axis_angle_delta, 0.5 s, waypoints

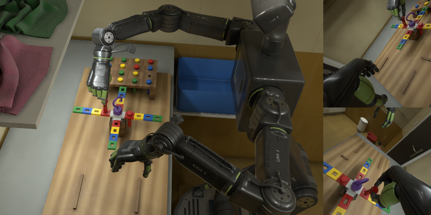R 568 6 182, 0 -2 -100, 5 100 -2, 8, tips 15 30 124, 16 62 125, 7 45 62, -10 43 56, -22 42 51. L 437 355 231, 0 2 -100, -90 44 1, 66, tips 15 -6 124, 21 -87 125, 4 -87 125, -13 -87 121, -27 -87 110. Base. Camera 388 1103 1161, -2 -74 -67, -100 -3 6

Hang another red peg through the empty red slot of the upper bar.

right position: -0.1 0.0 -1.2; gripper: 0.0; thumb: 0.1 1.3 -0.4; index: 0.2 -1.2 -0.4; middle: 0.0 0.0 0.0; ring: 0.0 0.0 0.0; little: 0.1 -0.1 0.0
left gripper: 6.6; thumb: 0.1 0.0 0.1; index: 0.0 0.0 0.0; middle: 0.0 0.0 0.0; ring: 0.0 0.0 0.0; little: 0.0 -0.3 -0.1
base: 0.0 0.0 0.0
